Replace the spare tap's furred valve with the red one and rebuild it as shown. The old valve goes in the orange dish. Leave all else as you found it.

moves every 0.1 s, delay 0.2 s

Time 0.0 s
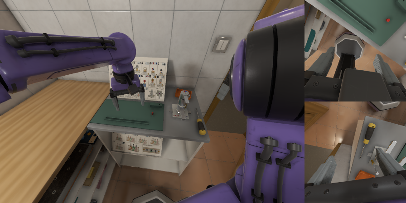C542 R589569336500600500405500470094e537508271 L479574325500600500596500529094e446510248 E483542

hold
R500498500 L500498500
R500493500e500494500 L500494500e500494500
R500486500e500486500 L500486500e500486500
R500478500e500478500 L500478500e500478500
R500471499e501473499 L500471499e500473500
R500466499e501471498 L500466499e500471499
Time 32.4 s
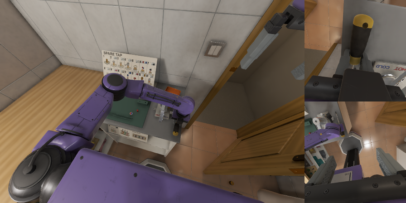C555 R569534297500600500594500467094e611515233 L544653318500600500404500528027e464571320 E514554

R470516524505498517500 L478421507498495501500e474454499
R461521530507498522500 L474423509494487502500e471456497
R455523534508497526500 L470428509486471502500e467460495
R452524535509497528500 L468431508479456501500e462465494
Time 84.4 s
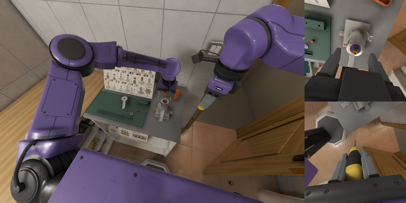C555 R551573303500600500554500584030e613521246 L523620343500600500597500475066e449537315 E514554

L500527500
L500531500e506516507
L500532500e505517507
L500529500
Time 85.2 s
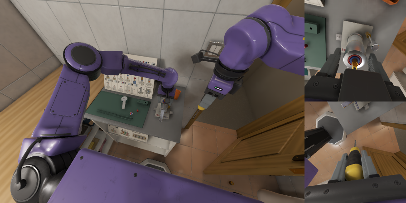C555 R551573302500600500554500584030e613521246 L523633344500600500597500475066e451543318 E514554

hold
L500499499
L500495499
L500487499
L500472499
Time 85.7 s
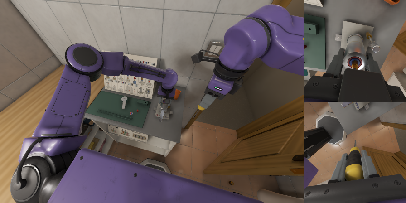C555 R551573303500600500554500584030e613521246 L523634344500600500597500476050e451544318 E514554

L499458499e493481493
L499450500e492479491
L498450500e491480491
L489458501e485482492
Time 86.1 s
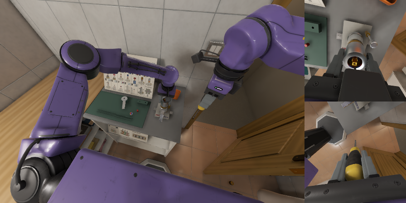C555 R551573303500600500554500584030e613521246 L523626343500600500597500476050e449539316 E514554

L476471501e475485493
L455485502e458490493
L436496503e443495492
L423506504e434502490
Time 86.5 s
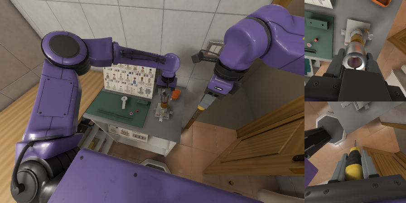C555 R551573303500600500554500584030e613521246 L520614344500600500597500475050e445534314 E514554

L417512504e429507486
L415517503e430513483
L416520503e431518479
L417523503e435523476
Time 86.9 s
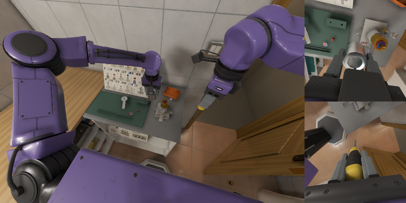C555 R551573303500600500554500584030e613521246 L499614345501600500597499475050e426534311 E514554

L418526503e438527472
L418528503e441532469
L419531503e446536467
L420534503e451539465
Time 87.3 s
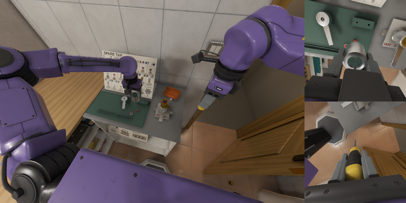C555 R551574303500600500554500584030e613522246 L473620346501600500597499476050e405540303 E514554

L423539503e458540465
L430544503e467540470
L440548502e477534477
L459548501
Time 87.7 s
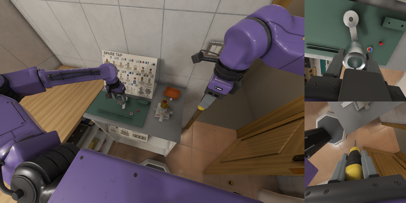C555 R551573303500600500554500584030e613521246 L445632347501600500597499476050e386555290 E514554

L476544501
L490534500
L497523500
L499513500
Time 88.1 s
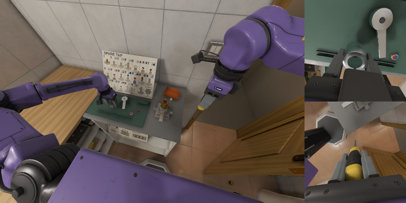C555 R551574303500600500554500584030e613522246 L433645347500600500597499476050e383560287 E514554

hold
hold
hold
hold
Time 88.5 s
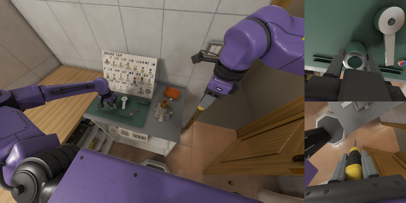C555 R551574303500600500554500584030e613521246 L432651348500600500597500476050e383561289 E514554

L500501500500501500516
hold
hold
hold
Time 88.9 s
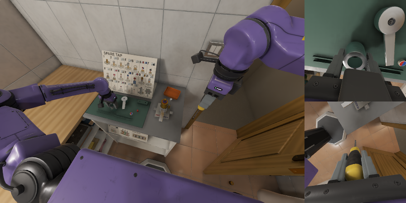C555 R551574303500600500554500584030e613521246 L432651348500600500597500475064e383561289 E514554

L500497500
L500487500
L501476500500502500500
L506466500500513500500
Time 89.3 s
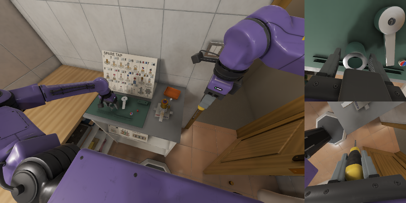C555 R551574303500600500554500584030e613521246 L432651348500600500597500475066e384561289 E514554

L512462499500527500500
L525462498500544500500
L537463497500556500486e511486513
L548467497500564500500e519482522
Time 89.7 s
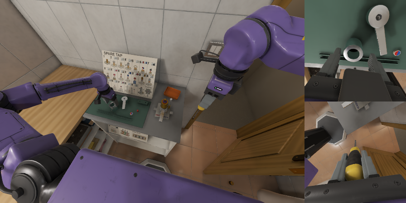C555 R551574303500600500554500584030e613522246 L434641348500600500592500460066e382560287 E514554

L554471497500567500500e524479526
L557475497500568500500e528480529
L558477497500568500500e530482529
L558480496500568500500e532486529
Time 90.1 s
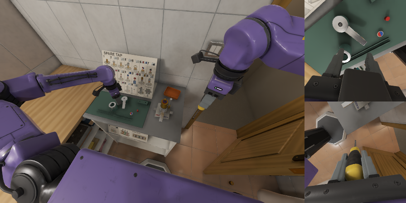C555 R551573303500600500554500584030e613521246 L450629347500600500537500407052e389553294 E514554

L559481496500568500500e535488529
L560483497500568500500e537492529
L560484497500568499500
L561486497500568499500
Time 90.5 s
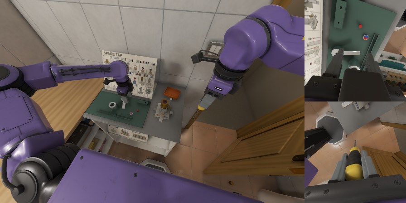C555 R551573303501600500554500584030e613521246 L469623346499600500464500407052e400548303 E514554

L561487496499569499500
L561488497500569499500e544504525
L561490497500568499500e545507523
L562492497500568499500e547512522
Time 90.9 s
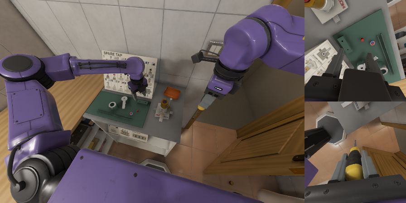C555 R551573303500600500554500584030e613521246 L488619345499600500410499456052e413547312 E514554

L562494497500568499500e549515520
L562496497500568499500e552518518
L560500497500567499500e550519514
L551506497500560499500e544522511
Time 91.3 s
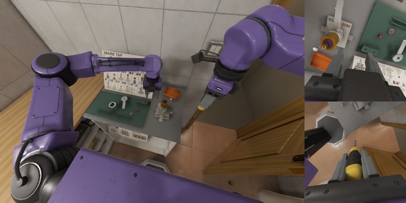C555 R551573303500600500554500584030e613521246 L507617344499600500404500529052e429551319 E514554

L540512498501549499500
L524511499501532499500
hold
L503503501
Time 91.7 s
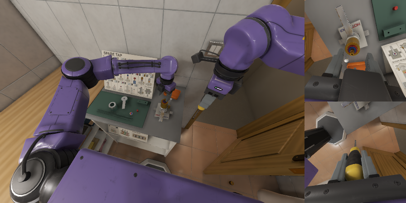C555 R551573303500600500554500584030e613521246 L522619343500600500436500577052e441557322 E514554

hold
hold
hold
L500508501
L499517501
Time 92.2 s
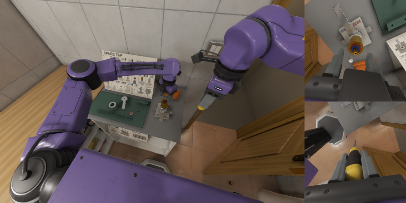C555 R551573303500600500554500584030e613521246 L523620343500600500440500580052e442558322 E514554

L499527501
L499531500
L500531500e502520502
L500529500e500517501
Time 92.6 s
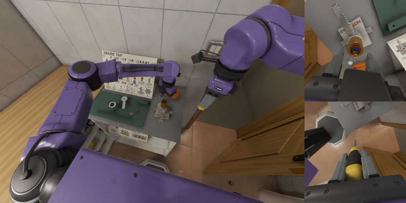C555 R551573303500600500554500584030e613521246 L523625344500600500440500580052e442561322 E514554

L500520500e501514501
L500511500500500500460
L500504500500500500460
L500501499500500500460
